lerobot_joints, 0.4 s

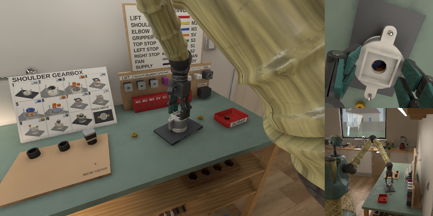R joints 141 19 -87 125 -126 49 -154, 159 -733 920, 1 0 -100, 42 -91 0, 62. Torso joints 527. Camera 365 -162 1263, -20 -86 -47, -97 24 -3
{"j1.pos": 141.5, "j2.pos": 18.5, "j3.pos": -87.4, "j4.pos": 125.4, "j5.pos": -125.6, "j6.pos": 49.5, "j7.pos": -153.8, "grip.pos": 56, "t1.pos": 526.9}

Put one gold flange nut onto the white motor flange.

{"j1.pos": 141.7, "j2.pos": 17.5, "j3.pos": -89.8, "j4.pos": 124.7, "j5.pos": -127.5, "j6.pos": 52.0, "j7.pos": -152.7, "grip.pos": 29, "t1.pos": 526.9}
